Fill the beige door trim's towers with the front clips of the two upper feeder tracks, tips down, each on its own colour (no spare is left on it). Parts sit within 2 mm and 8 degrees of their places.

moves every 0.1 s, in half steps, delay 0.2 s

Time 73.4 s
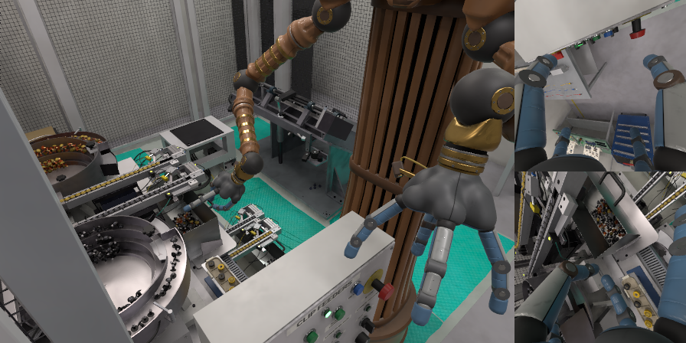C536 R442716508442579521548553430013t500484679i646500657m500516679r354500657e483623595 L561613333478592467539540583195t500610679i610500679m500390679r390500679e675587362

R445452572483502472500
R448456566479500471500
R448460564477500473500
R448464566475500473500
R439476569473498475500e512466538
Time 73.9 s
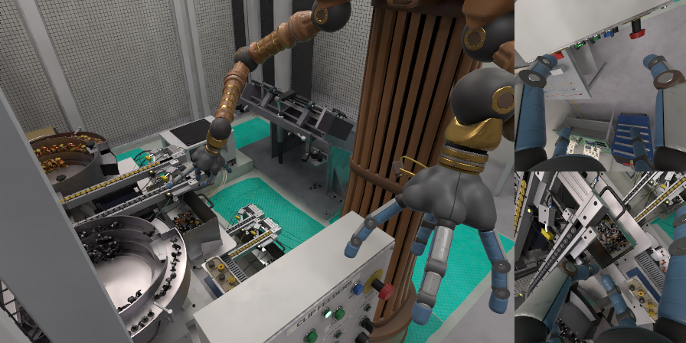C536 R429704524462592510556532424013t500484679i646500657m500516679r354500657e485610614 L561613333478592467539540583195t500610679i610500679m500390679r390500679e675587362

R431490570473498477500
R430514562476498483500
R432536550483498490500
R450546534493500495500
R468540518
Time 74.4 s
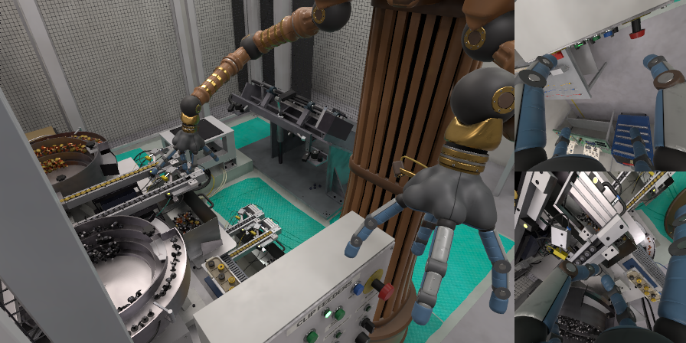C536 R413702540481598489561502421013t500484679i646500657m500516679r354500657e491600628 L561613333478592467539540583195t500610679i610500679m500390679r390500679e675587362

R487526508
R497510506
hold
hold
hold
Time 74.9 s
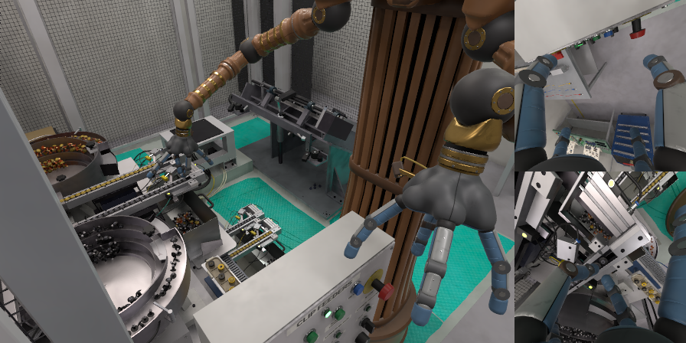C536 R406708543482598487561500421013t500484679i646500657m500516679r354500657e490603625 L561613333478592467539540583195t500610679i610500679m500390679r390500679e675587362

hold
R500504502
hold
R500502502498500500500
R500502504
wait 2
